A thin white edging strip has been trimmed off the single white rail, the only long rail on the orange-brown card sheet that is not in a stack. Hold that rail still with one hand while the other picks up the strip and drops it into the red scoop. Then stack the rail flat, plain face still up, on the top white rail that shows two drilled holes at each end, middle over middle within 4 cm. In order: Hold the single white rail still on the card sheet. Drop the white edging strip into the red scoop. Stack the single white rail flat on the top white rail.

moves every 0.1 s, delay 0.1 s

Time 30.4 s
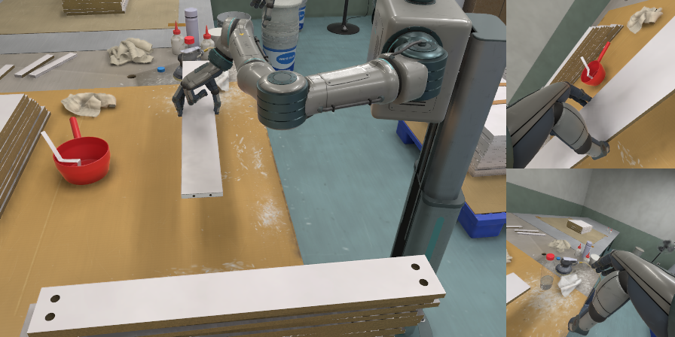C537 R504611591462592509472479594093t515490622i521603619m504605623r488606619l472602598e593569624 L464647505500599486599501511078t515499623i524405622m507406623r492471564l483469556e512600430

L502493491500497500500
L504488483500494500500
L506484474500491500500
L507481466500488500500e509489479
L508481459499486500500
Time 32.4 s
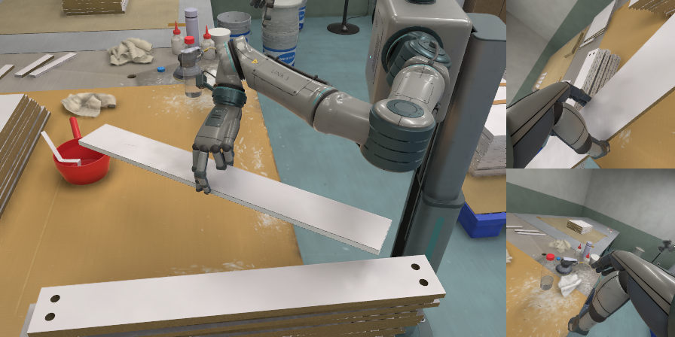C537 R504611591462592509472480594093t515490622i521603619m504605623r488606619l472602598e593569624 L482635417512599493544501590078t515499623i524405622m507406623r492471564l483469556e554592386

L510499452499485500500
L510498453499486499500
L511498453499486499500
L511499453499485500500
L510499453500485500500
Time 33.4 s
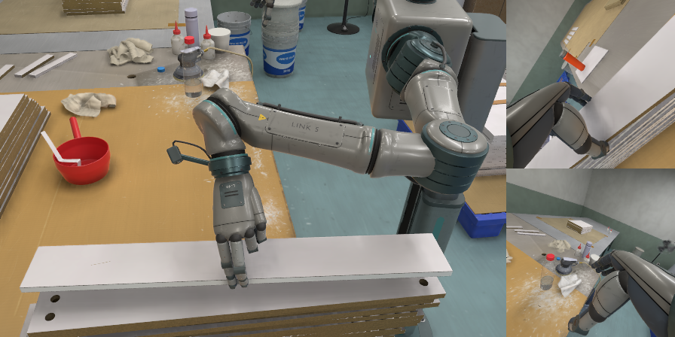C537 R504611591462592509472479594093t515490622i521603619m504605623r488606619l472602598e592568624 L493639366515599501491501600078t515499623i524405622m507406623r492471564l483469556e570597382

L503520491
L501515499
L500510501
L500507501
L500506501
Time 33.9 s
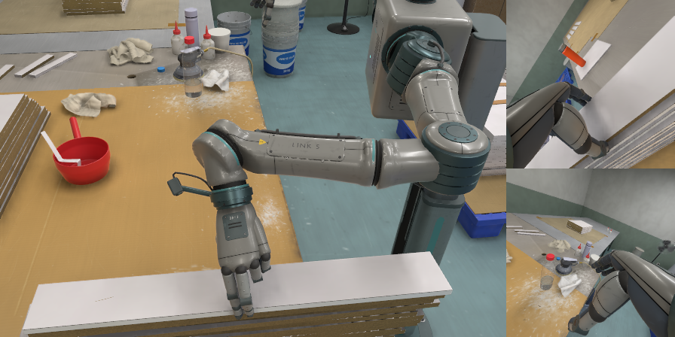C537 R504611591462592509472479594093t515490622i521603619m504605623r488606619l472602598e592569624 L494648363515599500490501599078t514499623i524405622m507406623r492471564l483469556e571598382

hold
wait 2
L500501500t501461493i499520502m499524497r500500499
L500500500t500486500i500507501m500508500
Lt500501500i500499500m500499500r499500500l499500500
Lt500503499i500497499m500497500r499500500l499500500
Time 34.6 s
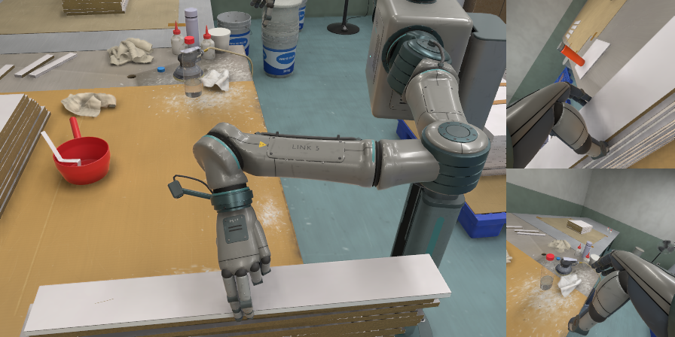C537 R504611591462592509472479594093t515490622i521603619m504605623r488606619l472602598e592569624 L494648363515599501489501599081t514500623i524404621m507404623r492471564l482469556e571598382

Lt500504500i500496499m500495500r500500499l501500500
L500498501t501514498i500488496m500491500r500500503l500499504
L500494501t501511499i500492498r500498510l501499506
L500490500t501505499i500497499m499496500l500499510
L499483498497500503500r500498509l500499507
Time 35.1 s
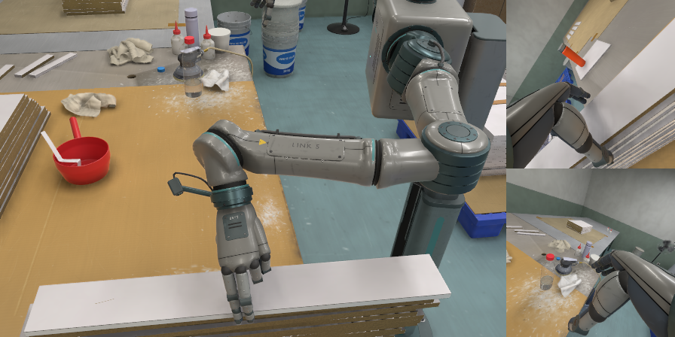C537 R504611592462592509472479594093t515490622i521603619m504605623r488606619l472602598e592569624 L493646364515599500490501599093t515513622i524394618m507395623r491470572l482469562e571597382

L497477497493500506500t500498500i500502501r500499505l500499508
L496472496490500509500r500499503
L495471495489500511500
L495473495489500510500t500499500
L495475495490500509500l500500501
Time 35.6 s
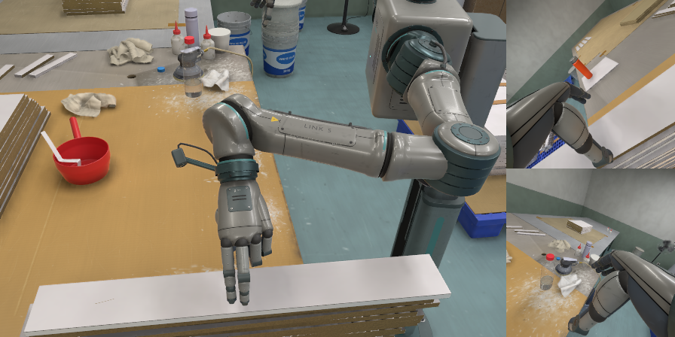C537 R504611592462592509472479594093t515490622i521603619m504605623r488606619l472602598e592569624 L491631361498598483488517598093t515510622i524396619m506395623r491469578l482468570e574598382

L496482497493500507500
L498490498496500504500l500500501
L499495499498500502500
hold
hold
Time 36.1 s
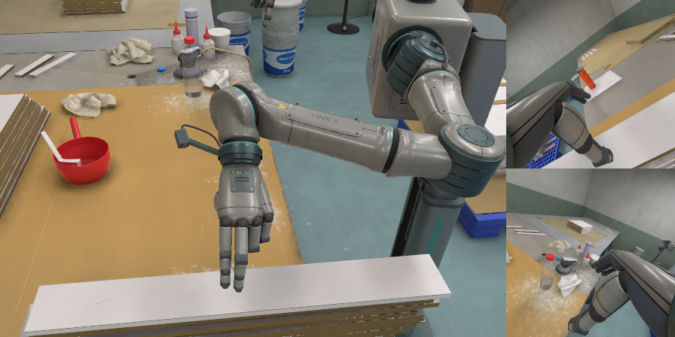C537 R504611592462592509472479594093t515490622i521603619m504605623r488606619l472602598e592569624 L489625359491596475487523596093t515510622i524396619m506395623r491468578l482468570e575598382

hold
hold
hold
hold
hold
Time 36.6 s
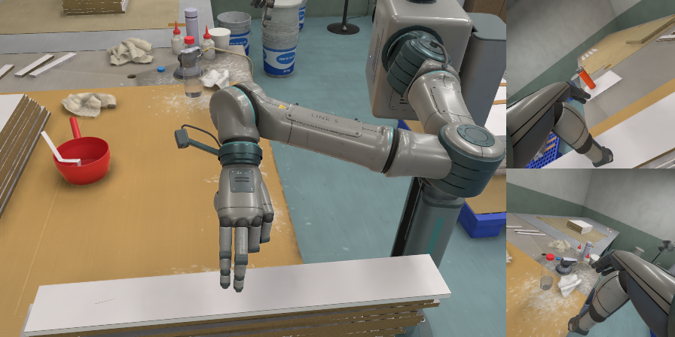C537 R504611592462592509472479594093t515490622i521603619m504605623r488606619l472602598e592569624 L489626359491597475487523596093t515510622i524396619m506395623r491468578l482468570e575598382

hold
hold
hold
hold
hold
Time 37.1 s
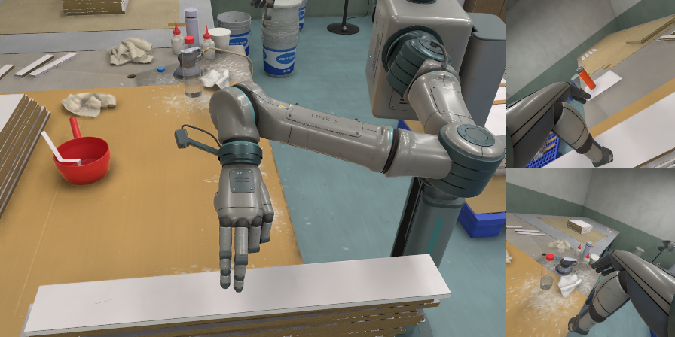C537 R504611592462592509472479594093t515490622i521603619m504605623r488606619l472602598e592569624 L489626359491597475487523596093t515510622i524396619m506395623r491468578l482468570e575598382

done
